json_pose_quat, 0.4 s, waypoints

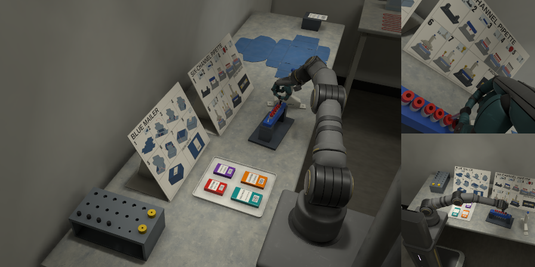R 306 -561 151, 4 -1 -100, 93 -36 4, 2, tips 15 28 90, 15 48 91, 6 38 53. Base. Camera 104 736 991, 30 -72 -63, -92 -40 2
{"arm": {"position": [0.306, -0.561, 0.151], "rotation": [0.014, 0.824, 0.567, 0.012], "gripper": 0.002, "thumb": [0.015, 0.028, 0.090], "index": [0.015, 0.048, 0.091], "middle": [0.006, 0.038, 0.053]}, "base": [0.000, 0.000, 0.000]}

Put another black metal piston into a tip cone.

{"arm": {"position": [0.306, -0.561, 0.139], "gripper": 0.000, "thumb": [0.016, 0.034, 0.087], "index": [0.016, 0.043, 0.089]}}
